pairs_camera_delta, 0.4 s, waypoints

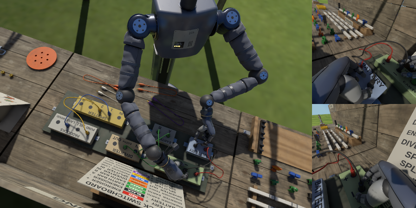R 147 338 967, 55 19 81, 37 82 -44, 19, tips 15 22 125, 15 69 125, 7 43 74, -10 40 66, -22 40 59. L 239 203 1028, -53 76 36, -77 -62 18, 16, tips 15 -25 124, 15 -69 125, 7 -43 73, -10 -41 63, -22 -40 58. Base. Camera 1081, 9 -43 -90

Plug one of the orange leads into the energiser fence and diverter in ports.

R: position x=-17 y=-18 z=-26 rotation rx=-11.8 ry=-9.8 rz=-1.1 grip=-1 thumb thumb_x=+0 thumb_y=+1 thumb_z=+0 middle middle_x=+0 middle_y=+0 middle_z=+0 ring ring_x=+0 ring_y=+0 ring_z=+0 little little_x=+1 little_y=-1 little_z=+1 | L: position x=+5 y=-6 z=-8 rotation rx=+0.0 ry=+0.0 rz=+0.0 grip=+1 thumb thumb_x=+0 thumb_y=+1 thumb_z=+0 index index_x=-1 index_y=+0 index_z=+0 middle middle_x=+0 middle_y=+0 middle_z=+0 ring ring_x=+0 ring_y=+1 ring_z=+2 little little_x=+1 little_y=+1 little_z=+2 | base forward=+0 left=+0 turn_left=-0.1
